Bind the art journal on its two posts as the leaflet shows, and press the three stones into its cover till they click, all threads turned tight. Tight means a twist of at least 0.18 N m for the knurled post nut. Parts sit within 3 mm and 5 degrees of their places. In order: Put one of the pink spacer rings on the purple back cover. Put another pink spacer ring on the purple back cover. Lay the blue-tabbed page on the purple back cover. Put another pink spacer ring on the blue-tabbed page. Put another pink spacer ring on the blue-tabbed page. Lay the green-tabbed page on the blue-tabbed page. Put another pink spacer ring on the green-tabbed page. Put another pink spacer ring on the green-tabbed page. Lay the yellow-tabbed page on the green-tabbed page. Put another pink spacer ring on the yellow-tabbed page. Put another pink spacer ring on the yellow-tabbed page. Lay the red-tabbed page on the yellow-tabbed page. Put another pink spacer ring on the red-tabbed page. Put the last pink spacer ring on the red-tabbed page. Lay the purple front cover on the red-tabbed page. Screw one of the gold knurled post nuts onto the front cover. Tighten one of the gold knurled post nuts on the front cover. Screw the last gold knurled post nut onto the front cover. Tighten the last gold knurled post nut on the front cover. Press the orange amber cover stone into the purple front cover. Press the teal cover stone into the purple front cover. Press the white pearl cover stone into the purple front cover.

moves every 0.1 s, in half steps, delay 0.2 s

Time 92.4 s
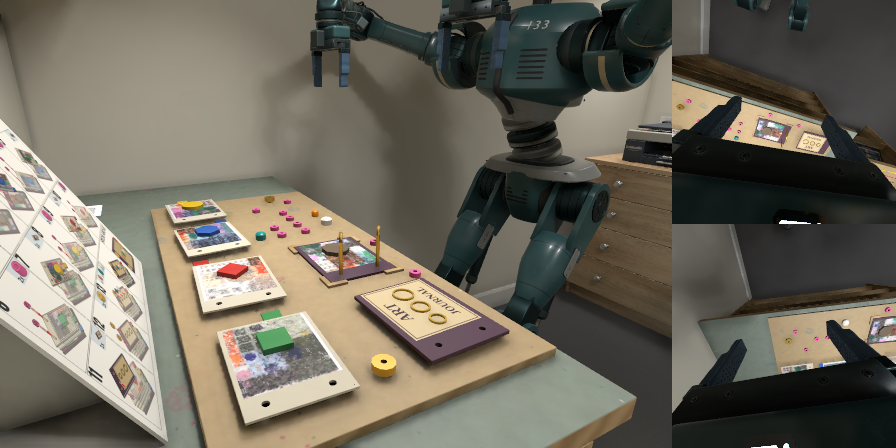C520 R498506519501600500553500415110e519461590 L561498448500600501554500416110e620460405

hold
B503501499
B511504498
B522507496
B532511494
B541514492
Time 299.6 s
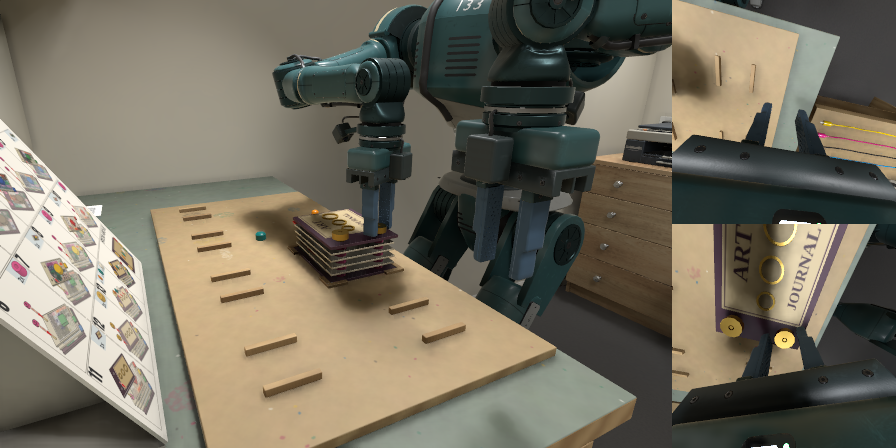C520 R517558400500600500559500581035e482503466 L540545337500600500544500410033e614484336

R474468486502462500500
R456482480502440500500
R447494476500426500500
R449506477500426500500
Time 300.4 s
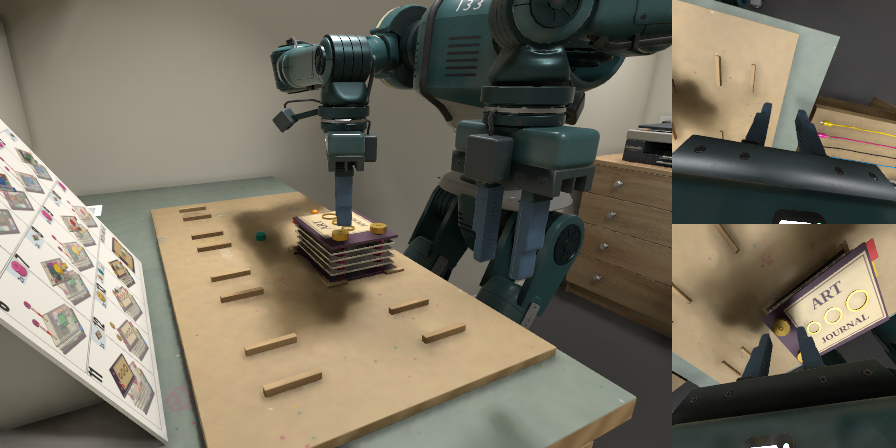C520 R502553394500600501493499600035e481496465 L540545337500600500544500410033e614484336

R500524500
R500514500
R500504500
hold
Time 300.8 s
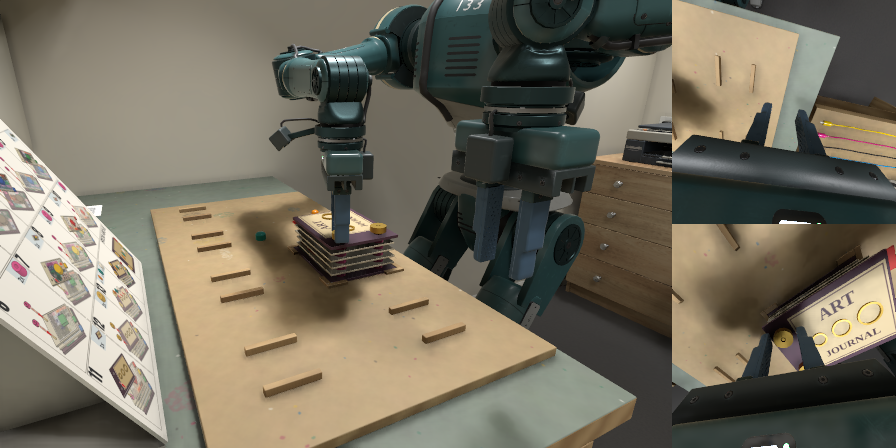C520 R502559393500600501491499600035e482499465 L540545337500600500544500410033e614484336

hold
R500500500500500500479
hold
hold
hold
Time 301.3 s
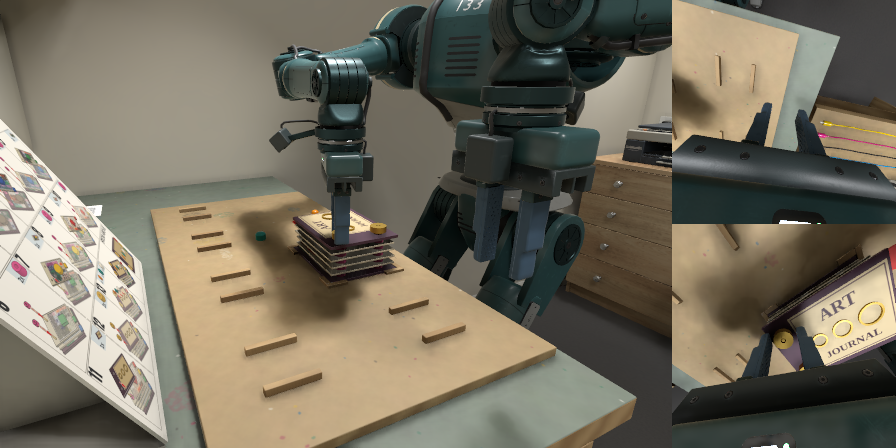C520 R502559393500600500491500600031e482499465 L540545337500600500544500410033e614484336

hold
hold
R500500500500524500500
R500500500500568500500
R500500500500576500500
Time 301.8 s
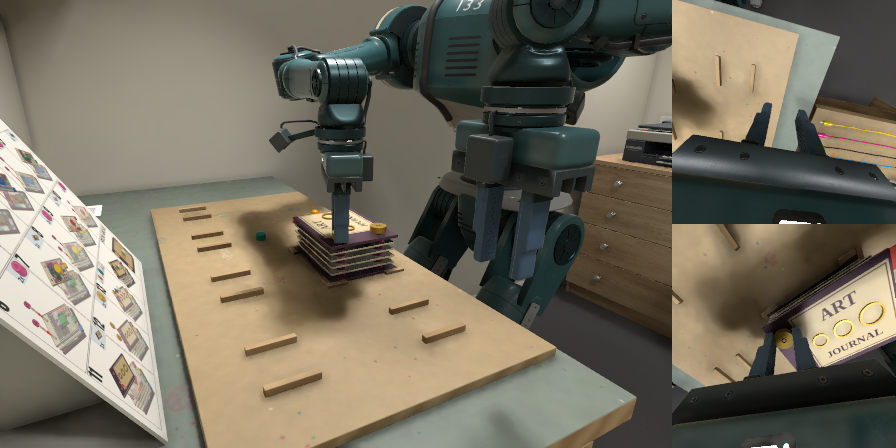C520 R502559393500600500491500600023e482499465 L540545337500600500544500410033e614484336

R500500500500542500500
hold
hold
R500500500500500500510
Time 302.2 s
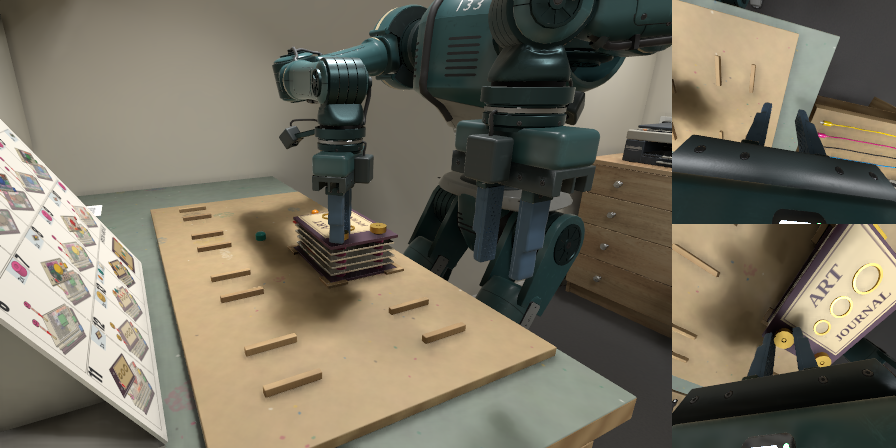C520 R502559393500600500530500595025e482500465 L540545337500600500544500410033e614484336

R500500500500500500509
hold
hold
R500496500
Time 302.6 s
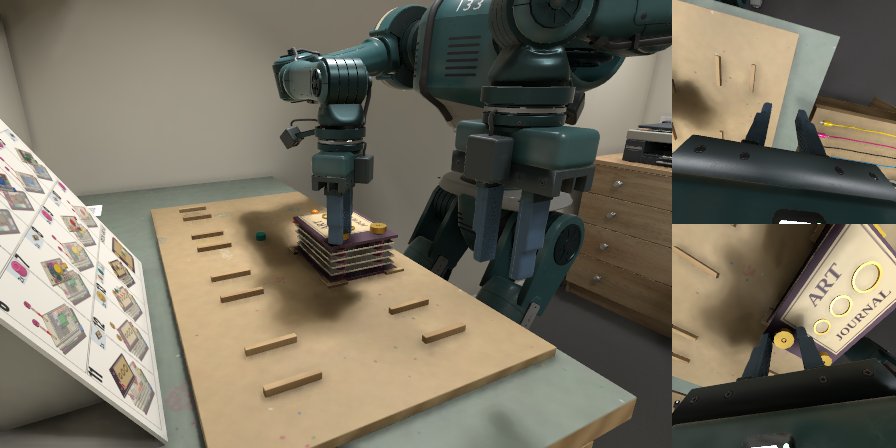C520 R502559393500600500531500595034e482500465 L540545337500600500544500410033e614484336

R500480500
R499462504
R498448518500498500500
R495448536500490500494
